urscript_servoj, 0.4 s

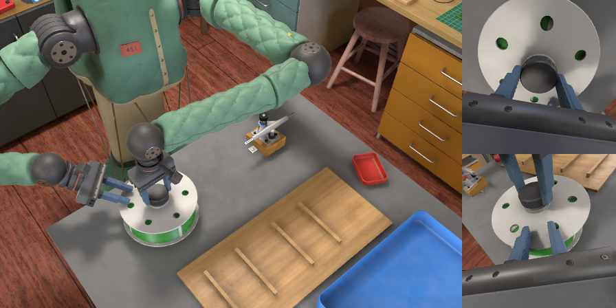R joints 1 72 -3 138 -94 40 -11, 587 -277 86, 53 72 -45, 81 -59 0, 30. L joints 95 9 -89 101 -85 91 100, 636 -209 101, 1 0 -100, 14 -99 0, 59. Torso joints 542. Camera 1379 -436 1168, -54 34 -77, 53 85 0
servoj([0.0232, 1.2615, -0.0447, 2.4061, -1.6359, 0.6918, -0.1877]) # right
rq_move(186) # right
servoj([1.6633, 0.1641, -1.5512, 1.7656, -1.4863, 1.5887, 1.7478]) # left
rq_move(119) # left
set_torso([0.542])

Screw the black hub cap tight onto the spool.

servoj([0.0365, 1.2624, -0.0653, 2.4035, -1.6473, 0.7065, -0.1804]) # right
servoj([1.6399, 0.1645, -1.5265, 1.7664, -1.5052, 1.6082, 0.8168]) # left
rq_move(128) # left
